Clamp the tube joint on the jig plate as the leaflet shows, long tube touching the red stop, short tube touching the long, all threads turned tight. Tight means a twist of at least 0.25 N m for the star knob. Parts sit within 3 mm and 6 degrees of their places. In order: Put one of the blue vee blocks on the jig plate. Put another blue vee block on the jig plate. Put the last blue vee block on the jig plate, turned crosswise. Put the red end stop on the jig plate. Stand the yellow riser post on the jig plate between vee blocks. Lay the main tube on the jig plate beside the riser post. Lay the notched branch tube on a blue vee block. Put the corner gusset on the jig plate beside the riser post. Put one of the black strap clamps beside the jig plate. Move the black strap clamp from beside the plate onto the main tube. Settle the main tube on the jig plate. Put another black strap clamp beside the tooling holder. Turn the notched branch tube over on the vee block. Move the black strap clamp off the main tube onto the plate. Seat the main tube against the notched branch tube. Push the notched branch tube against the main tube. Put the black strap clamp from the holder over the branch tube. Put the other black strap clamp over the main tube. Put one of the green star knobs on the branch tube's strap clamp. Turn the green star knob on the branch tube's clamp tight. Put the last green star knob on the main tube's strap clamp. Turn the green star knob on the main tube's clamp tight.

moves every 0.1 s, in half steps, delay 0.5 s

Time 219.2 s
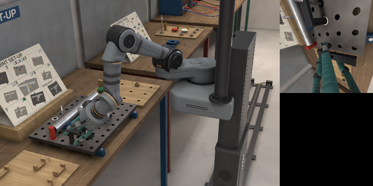C527 R422711570438573529578558522053e481600561

hold
hold
R502498499
R502486499
R502472499
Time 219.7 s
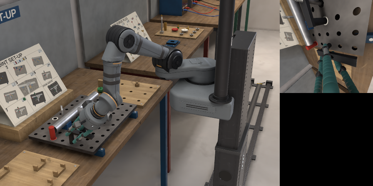C527 R422711570438573529578558522035e481600561

R502464499
R501472502
R500482500
hold
hold
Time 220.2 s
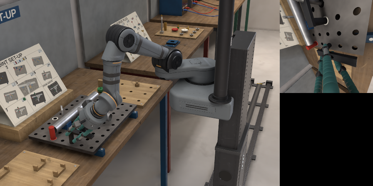C527 R422708570438573529579558522035e482598562

hold
hold
hold
R500496500
hold
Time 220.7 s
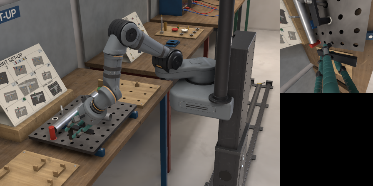C527 R422705570438573529579558522035e483595563

R500496500
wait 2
R500484500
R500466504
R492444520
R481430537
